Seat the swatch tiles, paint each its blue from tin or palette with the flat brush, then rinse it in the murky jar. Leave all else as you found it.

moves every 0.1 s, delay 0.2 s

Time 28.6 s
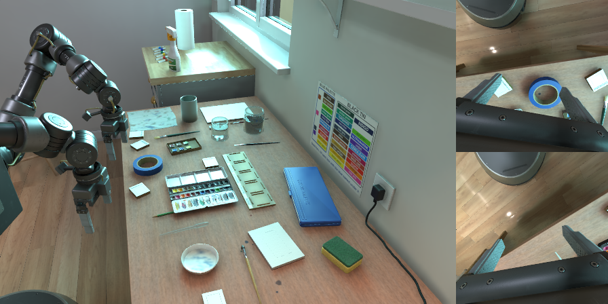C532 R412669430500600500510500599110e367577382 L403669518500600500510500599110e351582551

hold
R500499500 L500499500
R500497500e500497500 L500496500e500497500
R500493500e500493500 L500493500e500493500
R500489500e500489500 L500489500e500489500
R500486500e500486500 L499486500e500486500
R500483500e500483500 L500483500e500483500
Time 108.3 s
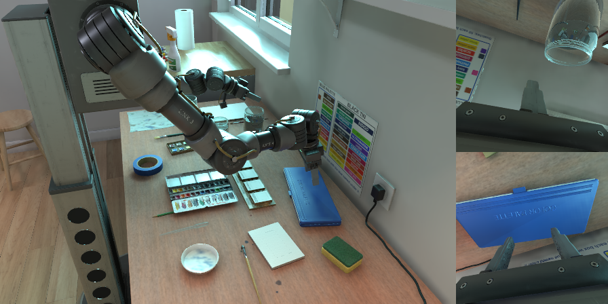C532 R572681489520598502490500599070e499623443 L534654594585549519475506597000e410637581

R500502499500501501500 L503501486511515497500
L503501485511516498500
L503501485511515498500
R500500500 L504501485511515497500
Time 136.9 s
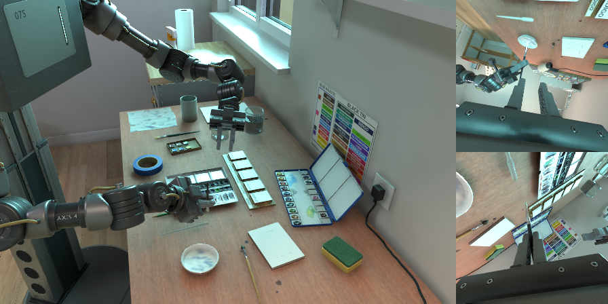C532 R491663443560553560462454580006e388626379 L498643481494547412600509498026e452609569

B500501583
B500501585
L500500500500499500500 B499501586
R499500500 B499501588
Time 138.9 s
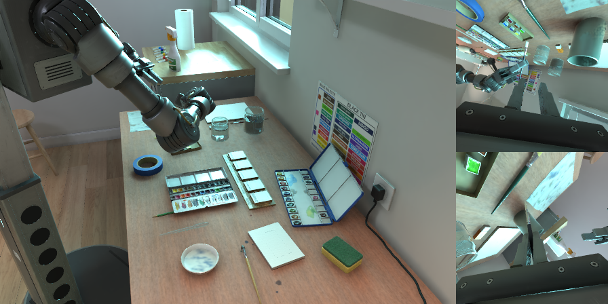C532 R454663592474554580411454502006e464626473 L423643616576547455546509588026e322609614

B500502520
L501500500500501500500 B500502511
R501500499 L502500499
hold
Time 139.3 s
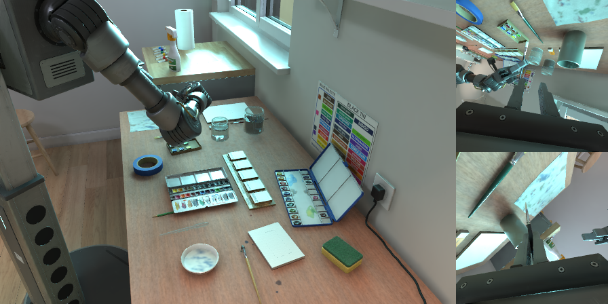C532 R446663599468554578411454496006e465626482 L414643621579547461540509591026e312609612

hold
hold
hold
R505499501500503499500 B500500500
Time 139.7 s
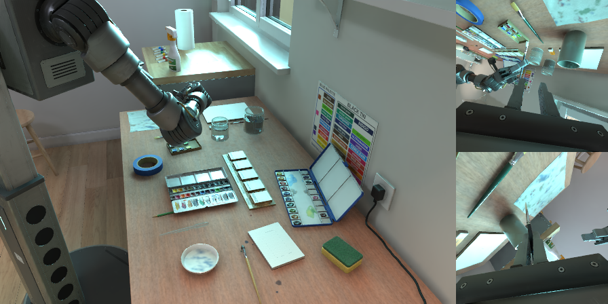C532 R446663599468553578411454495006e465626482 L414643621579547460540509591026e312609611

R512498502499507497500
R521496502498511495500
R527494503498514493500
R532495504498516493500
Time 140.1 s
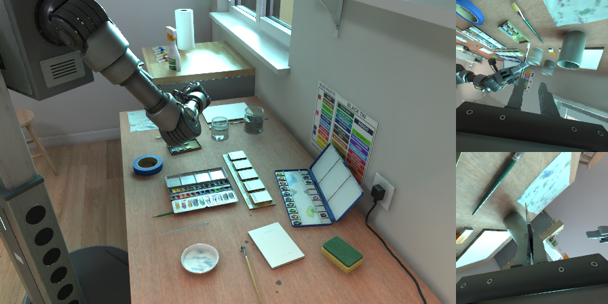C532 R449662600474555579410456501006e465626482 L414643621579547460540509591026e311609611

R535495504498517493500
R539494504497518493500
R541492505497518493500
R543490505496517493500
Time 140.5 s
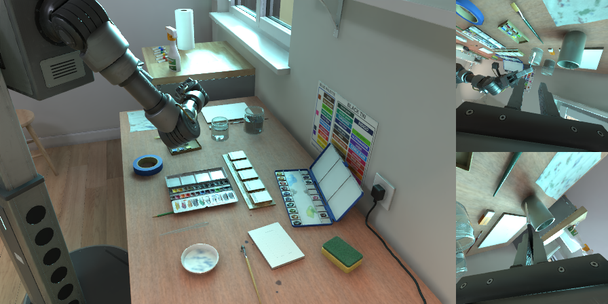C532 R461661601495559581409464520006e464627481 L414643621579547460540509591026e311609611

R545490505496517493500
R549487506495517493500
R551487506495517494500
R554485505494517494500
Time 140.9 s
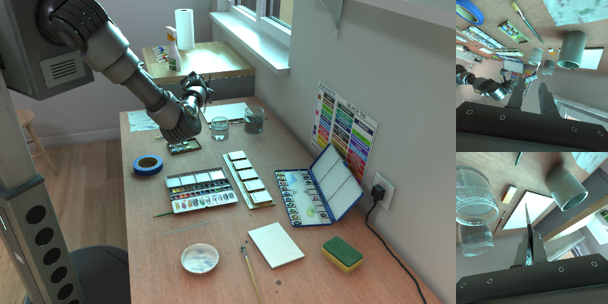C532 R481656603523562575415476546006e465626484 L414643621579547460540509591026e312609611

R554487504493517495500
R555488503493517496500
R554490502493517497500e514476528
R553494502492517497500
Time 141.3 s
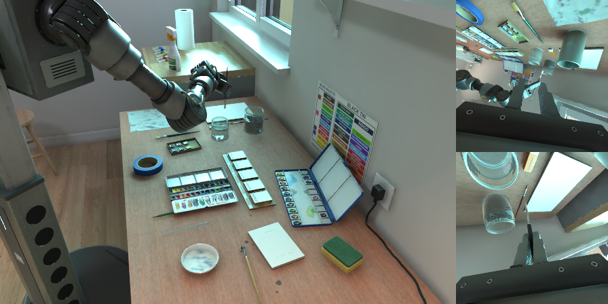C532 R503651605544566561427487567006e469620493 L414643621579547460540509591026e312609611

R551497502492516497500
R541500501493512498500
R528500500495508499500
R513500500
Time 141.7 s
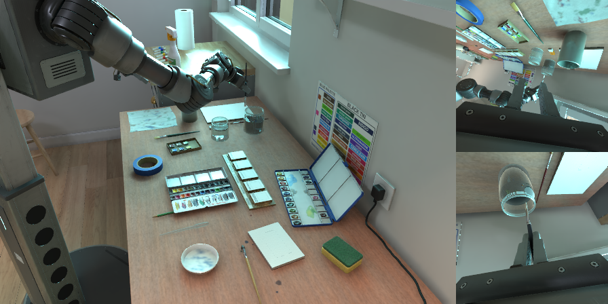C532 R524649606559570542444497583006e473610506 L414643621579547460540509591026e312609611

hold
R500500499500500500500
hold
hold
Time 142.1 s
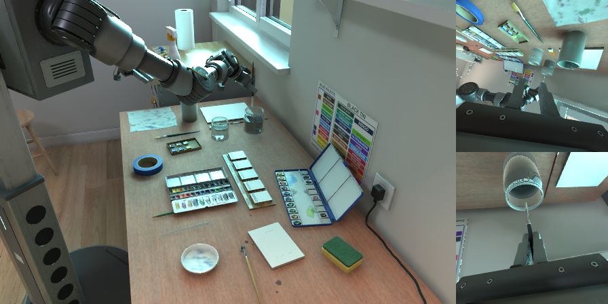C532 R530649606561571537448500586006e474606511 L414643621579547460540509591026e312609611

R503511502
R506523503
R505537503
R503544502
R501540500
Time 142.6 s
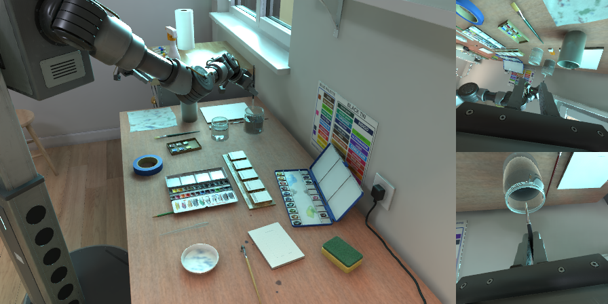C532 R531654606561571536448500586006e473605513 L414643621579547460540509591026e312609611

R500530500
R499515500
hold
hold
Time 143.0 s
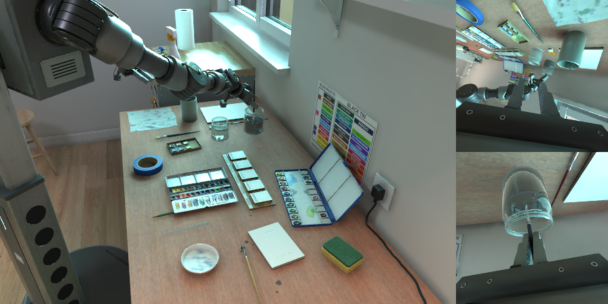C532 R532669607561571536448500586006e467604520 L414643621579547460540509591026e312609611

R500489500
R500477500
R500460500
R500452497500501500500e519499480
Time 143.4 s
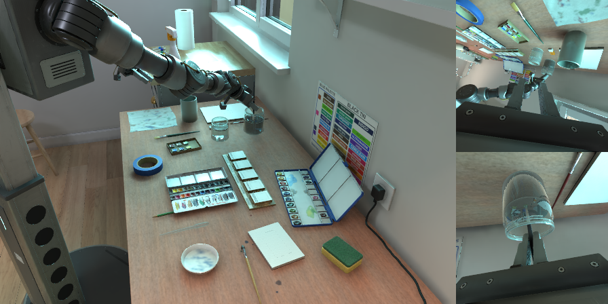C532 R532669607561571536448500586006e467604520 L414643621579547460540509591026e312609611

R502454485499504501500
R505465471499507502500
R507485456498509502500
R509501447498511502500
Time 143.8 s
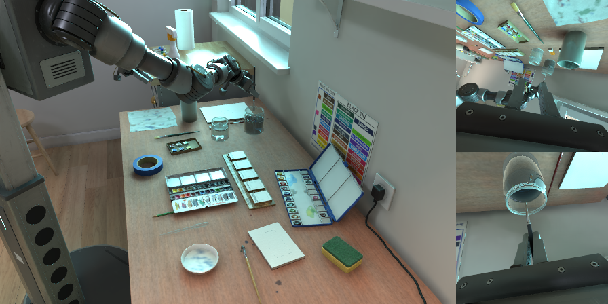C532 R532652605561571535450500587006e474605512 L414643621579547460540509591026e312609611

R511510441498511501500
R511512442499510501500
R510514442499508501500
R510514442500506501500
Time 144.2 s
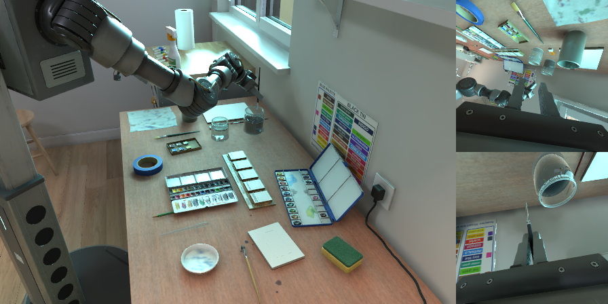C532 R535649585563573525462501593006e477612497 L414643621579547460540509591026e312609611

R510514444500504501500
R510514444500503501500
R510514445
R510514445500502500500e494507455
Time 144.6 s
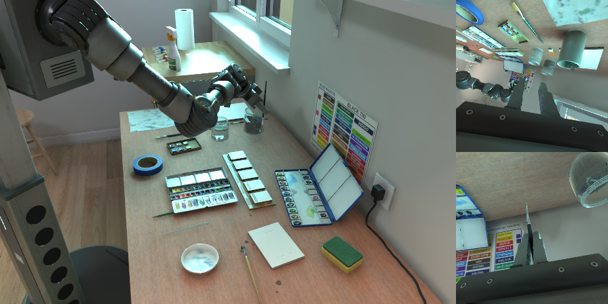C532 R539655561564574519471501596006e477618478 L414643621579547460540509591026e312609611

R511514445500503500500e494504456
R511514445500504500500e493502459
R511514445500505500500
R511513444500506499500
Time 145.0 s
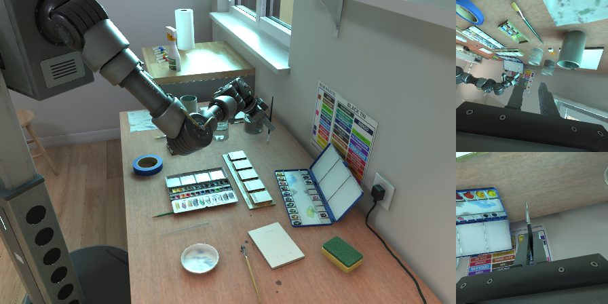C532 R543660538565574517474500596006e474622459 L414643621579547460540509591026e312609611

R511513445500508498500
R512513444500509498500
R512514444500510498500
R511514447500511497500
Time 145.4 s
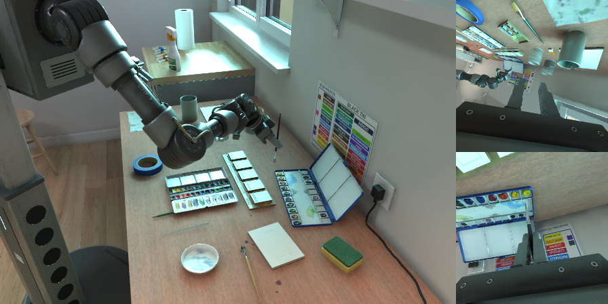C532 R547666516567574512482500598006e470621443 L414643621579547460540509591026e312609611

R509512458500509497500e499491477
R506508471500506498500
R503504484500503499500
hold
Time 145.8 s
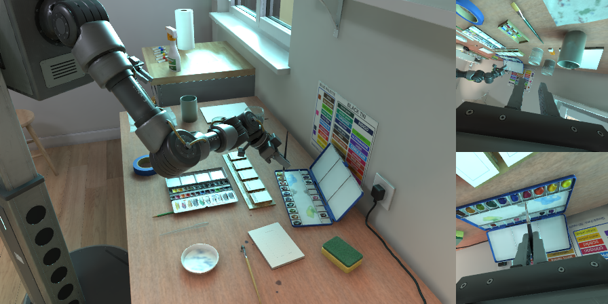C532 R552672495570571503496500600006e468618431 L414643621579547460540509591026e312609611

hold
hold
hold
R504507501
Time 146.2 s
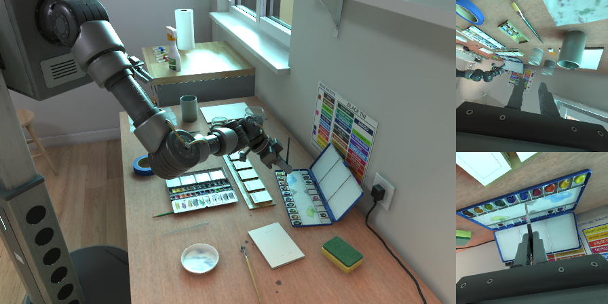C532 R553673491571571501498500600006e468618429 L414643621579547460540509591026e312609611

R506513501
R505515501
R502513500
R501508498
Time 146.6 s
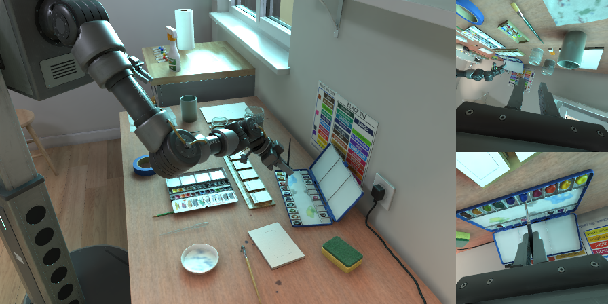C532 R554675491571571501498500600006e468618431 L414643621579547460540509591026e312609611

R500502496
R500501494
R500501493
R500501498
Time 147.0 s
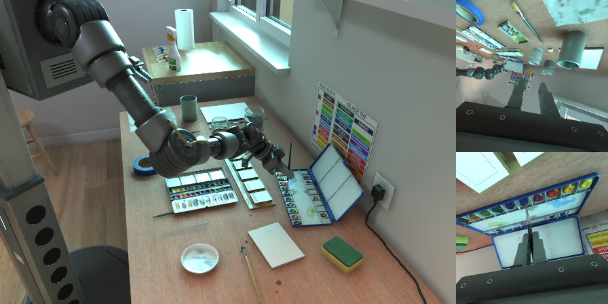C532 R555678490571571501498500600006e468619432 L414643621579547460540509591026e312609611

R500501503
R500501507
R500501508
R500501503
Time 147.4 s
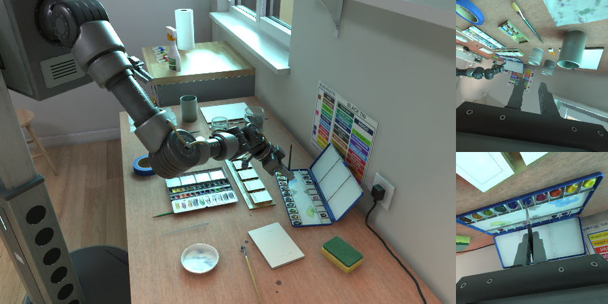C532 R555678489571571501498500600006e468618431 L414643621579547460540509591026e312609611

R500501496
R500501492
R500501491
R500501497
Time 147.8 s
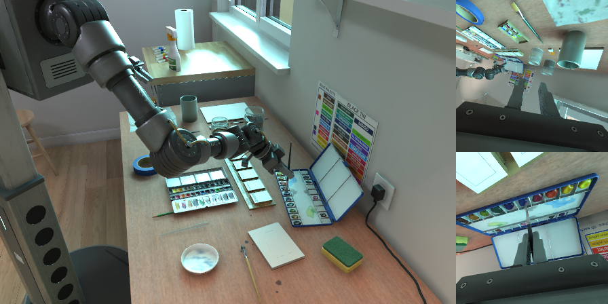C532 R555678491571571501498500600006e468619432 L414643621579547460540509591026e312609611

R500501503
R500501508
R500501508
R500501506
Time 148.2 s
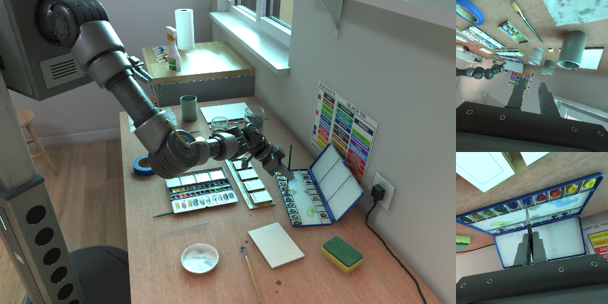C532 R555678489571571501498500600006e468619431 L414643621579547460540509591026e312609611

hold
hold
hold
R500492500
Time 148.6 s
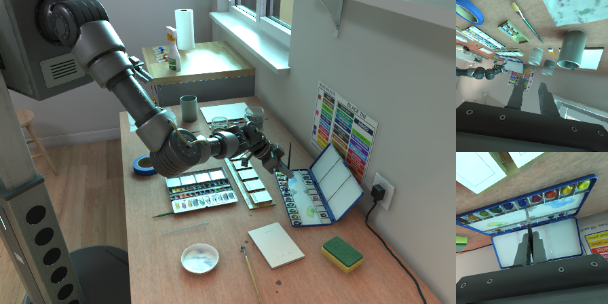C532 R555678492571571501498501600006e468619433 L414643621579547460540509591026e312609611

R498484502
R489478511500498500500e501496495
R476480522499497501500e501498498
R468485531499495501500
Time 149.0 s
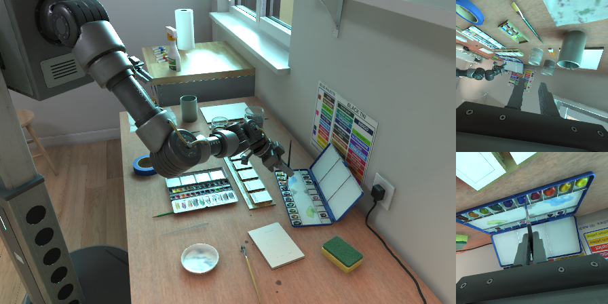C532 R554676492571571501498500600006e468619432 L414643621579547460540509591026e312609611

R465491535499495501500
R463495537498495502500
R463496536498495502500
R463498537500494501500
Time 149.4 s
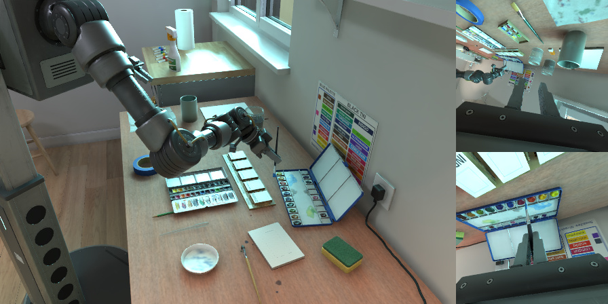C532 R543669503570572505492501600006e469619433 L414643621579547460540509591026e312609611

R464500537501493500500
R464502537502492500500
R467504535502491499500
R474504528502492498500e517489515
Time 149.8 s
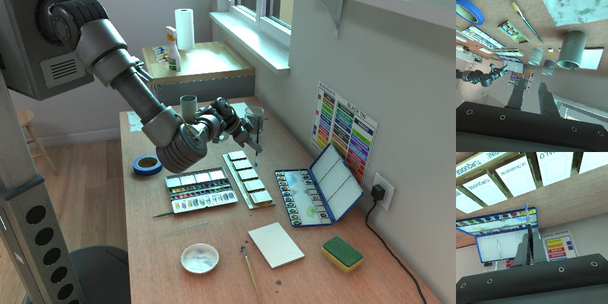C532 R528668518568572509484502599006e472618438 L414643621579547460540509591026e312609611

R482504519501493499500e514490511
R490502509501496500500e506496505
R496501503e500500501
Re499501500
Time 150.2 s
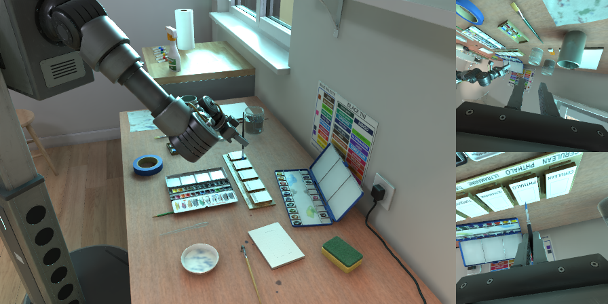C532 R517670530568571518474501596006e479614445 L414643621579547460540509591026e312609611

hold
hold
R505503505
R509507509500500502500
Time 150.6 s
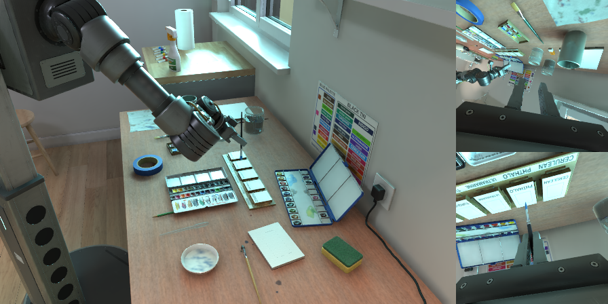C532 R516670531568571520472500596006e479614445 L414643621579547460540509591026e312609611

R511509512500500503500
R511510511500500503500
R507510508
R503509502
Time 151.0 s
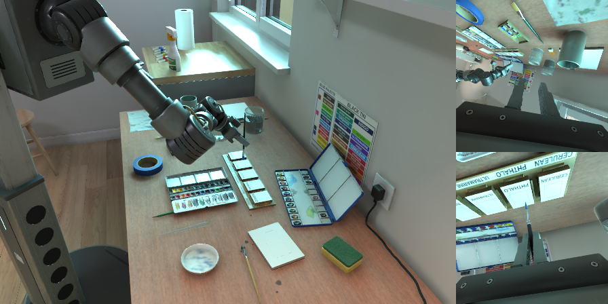C532 R519672534566572520472499596006e476618447 L414643621579547460540509591026e312609611

R503506493
R505503484
R506503477
R505503477
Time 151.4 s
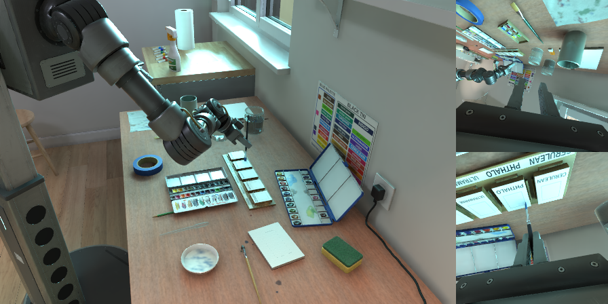C532 R521675535565573520472498596006e474620449 L414643621579547460540509591026e312609611

R501503492
R495503510
R491503523
R491502523
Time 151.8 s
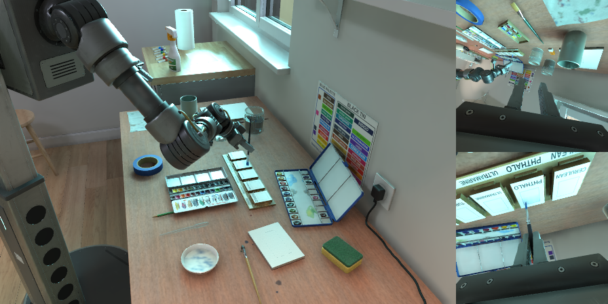C532 R523675528565573520472498596006e473619443 L414643621579547460540509591026e312609611

R496503507
R502503488
R505503475
R505503474
